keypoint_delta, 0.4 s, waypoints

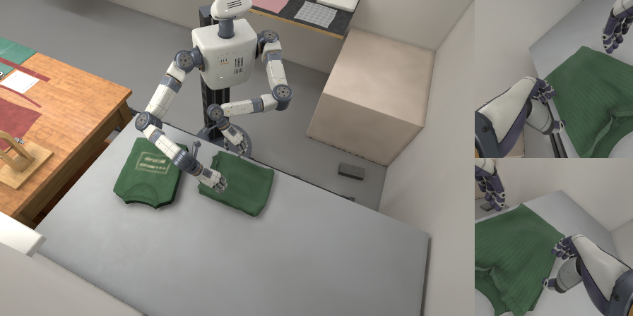R -56 1194 630, 11 99 5, 95 -9 -30, 58, tips 15 10 124, 21 83 126, 4 83 125, -13 84 122, -28 86 109. L 27 1194 808, 5 99 -12, -84 10 53, 58, tips 15 -10 124, 21 -83 125, 4 -83 125, -13 -84 121, -28 -86 109. Base. Camera 1299, 3 84 54, 100 -4 0

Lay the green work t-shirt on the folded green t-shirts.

R496499502502499499502499499t500500500i500500500m500500500r500500500l500500500 L496499502497500502505498497t500500500i500500500m500500500r500500500 B454460500
